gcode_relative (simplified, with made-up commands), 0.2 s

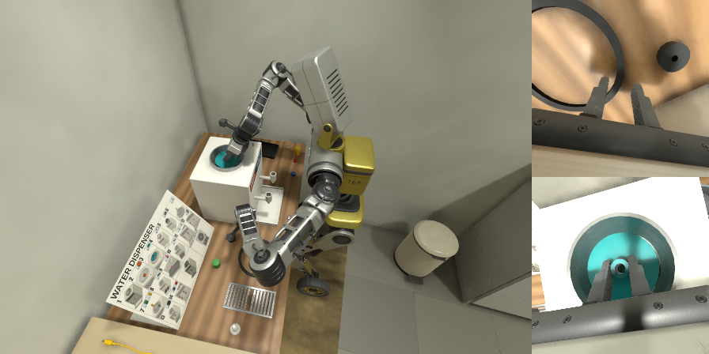R 444 40 319, 52 0 -85, 0 -100 0, 22. L 324 256 44, 0 0 -100, 70 -71 0, 33. Base. Camera 138 751 1066, 13 -64 -76, -98 -18 -1

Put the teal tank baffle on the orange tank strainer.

T1 G91 G1 X-1.0 Y0.7 Z-4.1 A0.0 B0.0 C0.0 S0.8
